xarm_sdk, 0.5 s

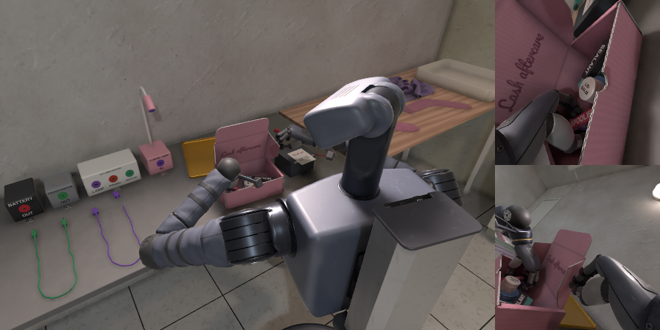R 578 -28 941, 33 75 -57, 23 53 82, 0, tips 15 45 123, 23 49 125, 6 48 124, -10 43 56, -22 42 51. L 539 169 820, 23 24 -94, -85 52 -7, 38, tips 14 -20 124, 24 -73 125, 6 -73 126, -10 -40 66, -21 -39 60. Base. Camera -374 340 1588, 78 -21 -58, -28 -96 -2
right.set_servo_cartesian([578.0, -27.9, 941.5, 125.0, 0.1, 156.2])
right.set_gripper_position(0)
right.move_thumb(14.9, 45.0, 122.6)
right.move_index(22.6, 48.8, 124.8)
right.move_middle(6.5, 47.6, 123.9)
right.move_ring(-10.3, 43.3, 55.5)
right.move_little(-22.2, 42.4, 50.7)
left.set_servo_cartesian([538.5, 169.1, 819.6, -175.5, 18.9, -119.8])
left.set_gripper_position(336)
left.move_thumb(14.2, -20.0, 124.2)
left.move_index(23.9, -72.7, 125.1)
left.move_middle(5.8, -73.3, 125.8)
left.move_ring(-9.7, -39.9, 65.6)
left.move_little(-21.0, -39.3, 59.8)
base.move(0.0, 0.0, 0.0)

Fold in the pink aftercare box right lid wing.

right.set_servo_cartesian([571.6, -8.3, 941.9, 125.1, -0.2, 153.7])
right.move_thumb(14.8, 41.8, 121.8)
right.move_index(25.0, 50.5, 125.2)
right.move_middle(4.3, 50.7, 125.0)
right.move_ring(-10.1, 42.9, 56.5)
right.move_little(-21.5, 41.8, 51.9)
left.set_servo_cartesian([538.5, 169.8, 805.5, -175.3, 18.3, -119.6])
left.set_gripper_position(311)
left.move_thumb(28.2, -22.5, 124.6)
left.move_index(24.0, -72.7, 125.1)
left.move_middle(5.8, -73.3, 125.7)
left.move_ring(-9.8, -39.9, 65.7)
left.move_little(-20.7, -39.3, 59.9)
